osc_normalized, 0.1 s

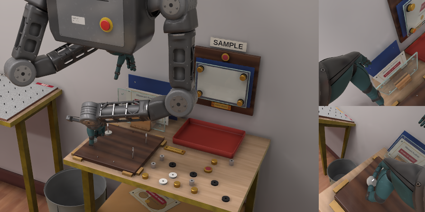R 34 97 42, -2 6 -100, 97 25 0, 13, tips 17 27 106, 17 66 107, 6 45 63, -10 43 55. L 278 82 259, 0 1 -100, -98 18 1, 96, tips 15 12 123, 21 -106 124, 4 -106 125, -13 -107 122. Base. Camera -1231 -764 1025, 80 36 -47, 42 -91 1

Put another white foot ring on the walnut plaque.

[-0.001, 0.000, -0.045, 0.032, 0.007, 0.003, 1.00, 0.000, 0.000, 0.000, 0.000, 0.000, 0.000, 0.000, 0.000, 0.000, 0.000, 0.000, 0.000, 0.000, 0.000, 0.000, 0.000, 0.000, 0.000, -1.00, 0.000, 0.000, 0.000, 0.000, 0.000, 0.000, 0.000, 0.000, 0.000, 0.000, 0.000, 0.000, 0.000, 0.000, 0.000]
